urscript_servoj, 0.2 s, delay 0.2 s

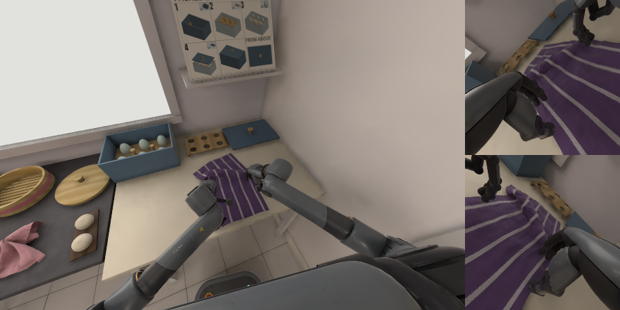R joints 1 44 -32 116 23 -57 24, 498 -193 823, -1 0 -100, 93 36 -1, 50, tips 17 13 124, 26 79 124, 6 79 125, -13 40 67. L joints 7 17 -52 108 -12 -74 51, 461 4 823, 0 0 -100, -99 13 0, 44, tips 16 -16 124, 26 -77 125, 6 -77 124, -13 -40 67. Torso joints 703. Base. Camera 127 -16 1457, 66 -14 -74, -20 -98 0
servoj([0.0219, 0.7614, -0.5632, 2.0285, 0.3954, -0.9865, 0.4210]) # right
rq_move(122) # right
set_thumb([0.017, 0.013, 0.124]) # right
set_index([0.026, 0.079, 0.124]) # right
set_middle([0.006, 0.079, 0.125]) # right
set_ring([-0.013, 0.040, 0.067]) # right
servoj([0.1199, 0.2968, -0.9121, 1.8936, -0.2154, -1.2997, 0.8940]) # left
rq_move(139) # left
set_thumb([0.016, -0.016, 0.124]) # left
set_index([0.026, -0.077, 0.125]) # left
set_middle([0.006, -0.077, 0.124]) # left
set_ring([-0.013, -0.040, 0.067]) # left
set_torso([0.703])
set_base([0.000, 0.000, 0.0000])

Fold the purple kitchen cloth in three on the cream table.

servoj([0.0130, 0.7287, -0.5905, 1.9547, 0.3577, -0.9211, 0.4110]) # right
rq_move(148) # right
set_thumb([0.017, 0.018, 0.123]) # right
set_index([0.026, 0.076, 0.124]) # right
set_middle([0.006, 0.075, 0.124]) # right
servoj([0.1056, 0.2963, -0.9243, 1.8189, -0.2376, -1.2201, 0.9222]) # left
set_middle([0.006, -0.077, 0.125]) # left
set_base([0.000, 0.000, 0.0001])
